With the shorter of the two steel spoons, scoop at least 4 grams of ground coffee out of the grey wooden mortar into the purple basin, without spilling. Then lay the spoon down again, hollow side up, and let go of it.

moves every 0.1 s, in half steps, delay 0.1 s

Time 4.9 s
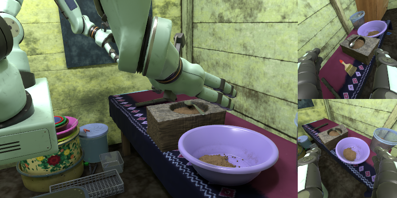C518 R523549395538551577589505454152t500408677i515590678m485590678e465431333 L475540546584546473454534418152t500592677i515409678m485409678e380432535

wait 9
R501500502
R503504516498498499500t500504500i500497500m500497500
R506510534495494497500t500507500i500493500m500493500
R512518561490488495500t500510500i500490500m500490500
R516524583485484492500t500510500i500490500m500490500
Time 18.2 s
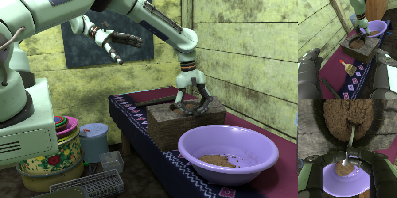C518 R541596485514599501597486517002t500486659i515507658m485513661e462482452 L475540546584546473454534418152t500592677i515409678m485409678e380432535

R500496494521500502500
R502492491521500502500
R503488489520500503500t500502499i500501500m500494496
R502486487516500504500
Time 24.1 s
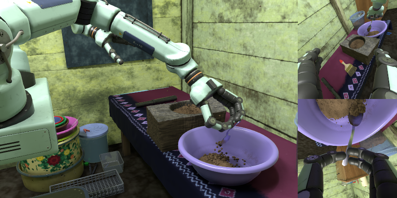C518 R561585427559569457575474561003t500485659i515508658m485513661e444492463 L475540546584546473454534418152t500592677i515409678m485409678e380432535

R499492523476486488500
R497496520478490490500
R498496513485492492500
R498498509490494495500
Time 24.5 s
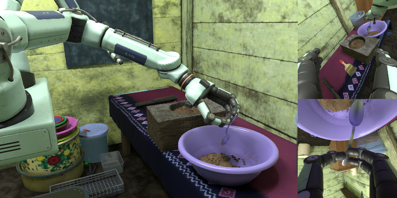C518 R561583432568556452567480571003t500485659i515508658m485513661e433507467 L475540546584546473454534418152t500592677i515409678m485409678e380432535

hold
hold
R500500500t500504498i500499500m500493496
hold
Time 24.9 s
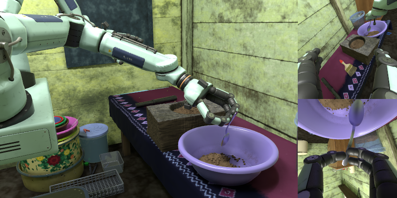C518 R561583433570553452565481573003t500485659i515508658m485513661e431511468 L475540546584546473454534418152t500592677i515409678m485409678e380432535

hold
hold
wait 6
R498496499504502501500
R497492497511506503500
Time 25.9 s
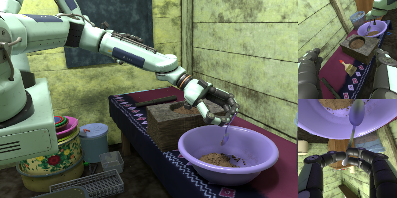C518 R561583433570553452565481573002t500485659i515507658m485513661e431511468 L475540546584546473454534418152t500592677i515409678m485409678e380432535

R495484497519510509500
R494478495526514511500
R493476496531516514500
R489478497531518514500
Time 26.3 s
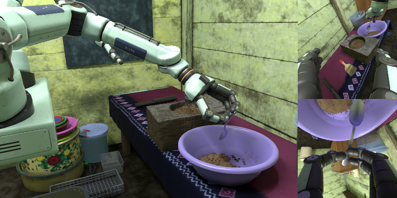C518 R560580432564562455571475566002t500485659i515507658m485513661e435499466 L475540546584546473454534418152t500592677i515409678m485409678e380432535

R489478497532518516500e538408468
R485478500534518515500
R484482503534516515500
R479486513531516514500
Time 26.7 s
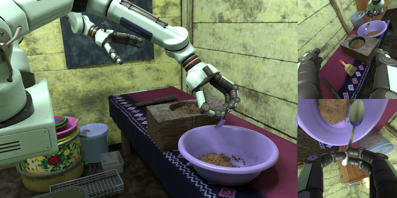C518 R557576432551578463581470550002t500485659i515507658m485513661e443480460 L475540546584546473454534418152t500592677i515409678m485409678e380432535

R467494529529514514500
R454502547528510517500
R444508563528508517500
R438514573528508517500
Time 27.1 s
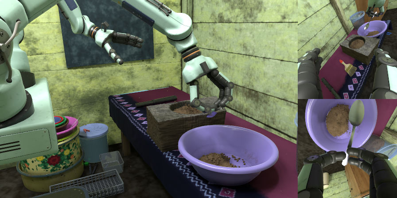C518 R550575438540589477589469535002t500485659i515507658m485513661e447466452 L475540546584546473454534418152t500592677i515409678m485409678e380432535

R435516578526506517500
R433516576526506517500e495474485
R434518578526506517500
R432518579528506517500
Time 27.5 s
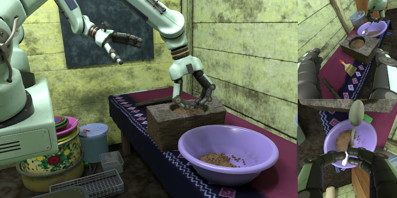C518 R536578454528596493593474525002t500485659i515507658m485513661e446459449 L475540546584546473454534418152t500592677i515409678m485409678e380432535

R432518581528506517500
R432518581528506517500
R432520581526506517500e509488489
R435520578525506515500
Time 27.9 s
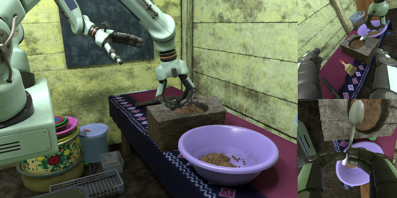C518 R521582472517598510597481516002t500485659i515507658m485513661e446455446 L475540546584546473454534418152t500592677i515409678m485409678e380432535

R446528564520504513500
R461534545515504510500
R480540523509502508500
R492540509504500505500
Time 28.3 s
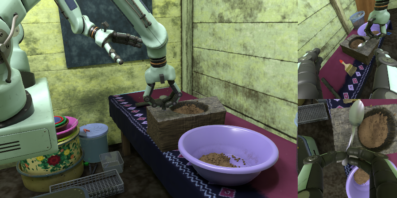C518 R510588486509597523599489510002t500485659i515507658m485513661e449455445 L475540546584546473454534418152t500592677i515409678m485409678e380432535

R500534500
R500522500
R500512500
R500508500502500499500
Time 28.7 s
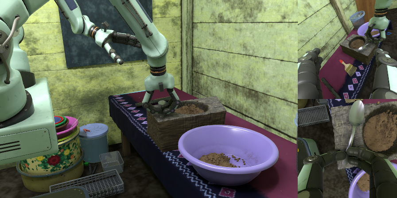C518 R508595487506597525599491510002t500485659i515507658m485513661e453459446 L475540546584546473454534418152t500592677i515409678m485409678e380432535

hold
hold
hold
R500500500t500502499m500496498
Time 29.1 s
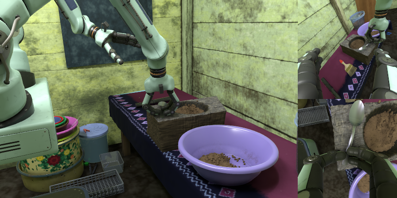C518 R508596487507597525599491510002t500485659i515507658m485513661e454459445 L475540546584546473454534418152t500592677i515409678m485409678e380432535

Rt500499500m500499500
Ri500501500m500501500
Rt500499500
Rt500499500i500502500m500502500
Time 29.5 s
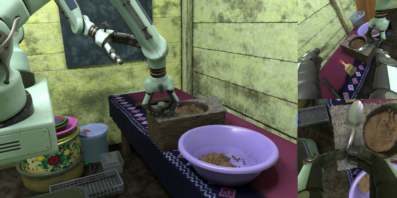C518 R508596487507596525599491510003t500485659i515508658m485513661e454459445 L475540546584546473454534418152t500592677i515409678m485409678e380432535

Rt500497500i500506501m500503500
Rt500494499i500510501m500506499
Rt500491499i500513501m500509499
Rt500490501i500513501m500511500
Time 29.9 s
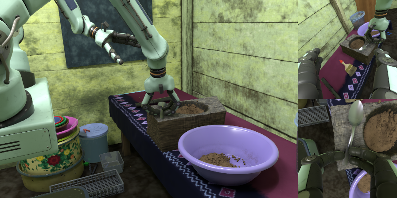C518 R508596487507596525599491510013t500480659i515515659m485517660e454459445 L475540546584546473454534418152t500592677i515409678m485409678e380432535

Rt500493501i500510501m500508500
Rt500496500
hold
hold
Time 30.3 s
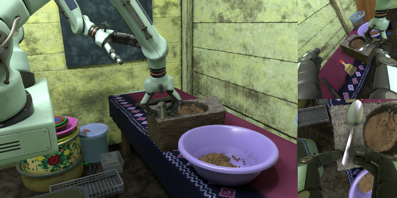C518 R508596487507596525599491510032t500472659i515526660m485526660e454459445 L475540546584546473454534418152t500592677i515409678m485409678e380432535

hold
hold
hold
hold
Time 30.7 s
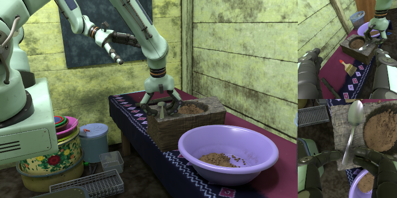C518 R508596487507596525599491510033t500472659i515527660m485526660e454459445 L475540546584546473454534418152t500592677i515409678m485409678e380432535

hold
R500494500t500498500i500503500m500503500
R500486500t500494500i500506500m500506500
R499476498t500491503i500509503m500509503
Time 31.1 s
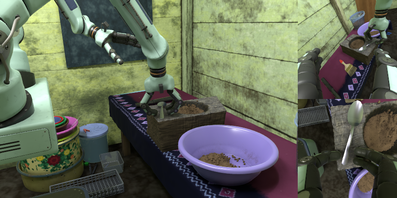C518 R508595487507596525599491510035t500471659i515528660m485528660e454459445 L475540546584546473454534418152t500592677i515409678m485409678e380432535

R498468494502502501500t500489508i500510507m500510507
R494460485509508502500t500489512i500512512m500508510e499460469
R488458474515514502500t500491513i500508513m500511514
R483460470519518501500t500492510i500506509m500508510
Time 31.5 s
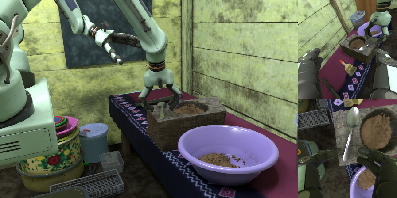C518 R508588485507595529599491506061t500457669i515541670m485540669e453454442 L475540546584546473454534418152t500592677i515409678m485409678e380432535

R481464466520518503500t500489506i500510506m500509506
R484470467518516503500t500488502i500513502m500512502
R488474472515514502500t500489500i500512501m500511501e546466417
R487478479513512500500m500508501e525474443
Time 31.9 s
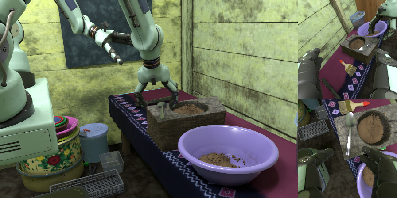C518 R504581479511591541599492492087t500444677i515554678m485553678e461442424 L475540546584546473454534418152t500592677i515409678m485409678e380432535

R487480479511512501500e496478474
R485478477513512502500e472478496
R483468470520518503500
R480460462523522501500
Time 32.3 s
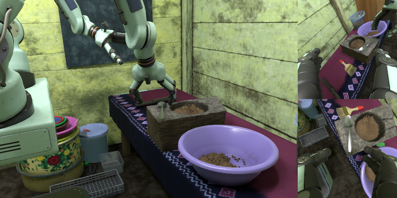C518 R501576474514587548598494482096t500440676i515558678m485558678e462437417 L475540546584546473454534418152t500592677i515409678m485409678e380432535

R480458460523522501500
R483464465521520500500
R488476474515514502500
R492486486509508502500
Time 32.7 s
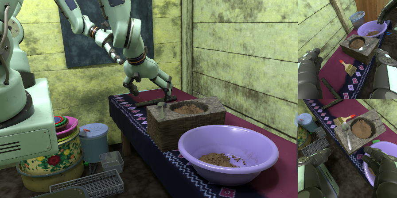C518 R498568467522578558594499467096t500440676i515558678m485558678e453431415 L475540546584546473454534418152t500592677i515409678m485409678e380433535

R496494493504504501500
hold
hold
hold
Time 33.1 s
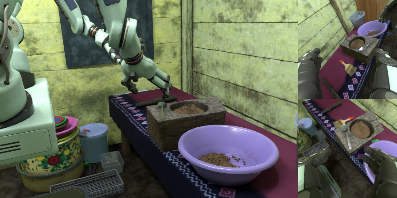C518 R497566466523577560593500464096t500440676i515558678m485558678e452430414 L475540546584546473454534418152t500592677i515409678m485409678e380432535

hold
hold
hold
hold
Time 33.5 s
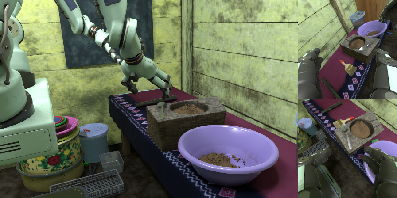C518 R497566466523577560593500464096t500440676i515558678m485558678e452430414 L475540546584546473454534418152t500592677i515409678m485409678e380432535

hold
hold
hold
hold
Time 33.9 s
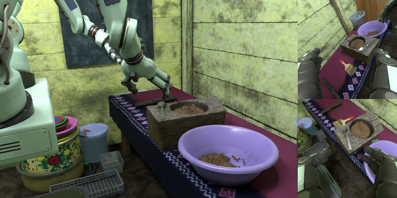C518 R497566466523577560593500464096t500440676i515558678m485558678e452430414 L475540546584546473454534418152t500592677i515409678m485409678e380432535

done
